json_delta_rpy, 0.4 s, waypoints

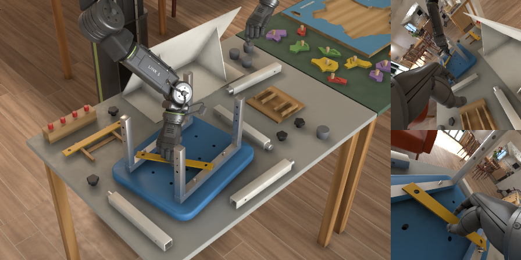R 519 -278 59, 0 0 -100, 55 -84 0, 12, tips 13 21 104, 13 53 105, 5 37 60, -8 34 54, -18 32 49. L 414 158 241, 1 0 -100, -15 99 0, 23, tips 13 -15 105, 13 -64 105, 5 -36 62, -8 -34 55, -18 -33 50. Base. Camera 1412 -1036 1203, -55 52 -66, 68 73 1

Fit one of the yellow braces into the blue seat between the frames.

{"right": {"position": {"x": 0.2, "y": -2.5, "z": 18.4}, "rotation": {"roll": 0.0, "pitch": 0.0, "yaw": -0.2}, "grip": 0.00, "thumb": {"thumb_x": 0.9, "thumb_y": 10.2, "thumb_z": -2.4}, "index": {"index_x": 0.8, "index_y": -9.9, "index_z": -3.0}, "middle": {"middle_x": 0.0, "middle_y": 0.0, "middle_z": -4.3}, "ring": {"ring_x": 0.0, "ring_y": 0.0, "ring_z": -2.7}, "little": {"little_x": 0.7, "little_y": 0.6, "little_z": -3.0}}, "left": {"position": {"x": 0.0, "y": -0.1, "z": 0.0}, "rotation": {"roll": 0.1, "pitch": 0.0, "yaw": 0.0}, "grip": 0.29, "thumb": {"thumb_x": 0.4, "thumb_y": -0.4, "thumb_z": -0.2}, "index": {"index_x": -0.1, "index_y": 0.0, "index_z": 0.0}, "middle": {"middle_x": 0.0, "middle_y": -0.4, "middle_z": -0.4}, "ring": {"ring_x": 0.0, "ring_y": 0.1, "ring_z": 0.0}, "little": {"little_x": 0.3, "little_y": -0.1, "little_z": -0.7}}}
